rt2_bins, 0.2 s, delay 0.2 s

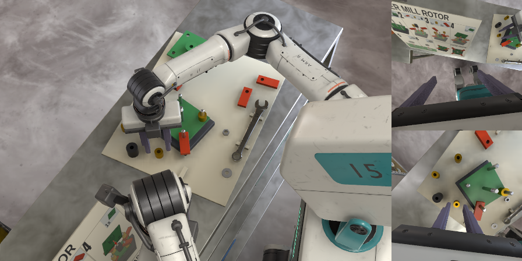R 497 -215 58, 0 0 -100, -94 -34 0, 39. L 353 118 346, 0 0 -100, 0 -100 0, 128. Base. Camera 235 343 1221, 14 -47 -87, -97 -23 -3

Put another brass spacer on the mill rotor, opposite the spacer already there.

0 128 128 128 128 128 128 178 128 128 128 128 128 128 0 128 128 128
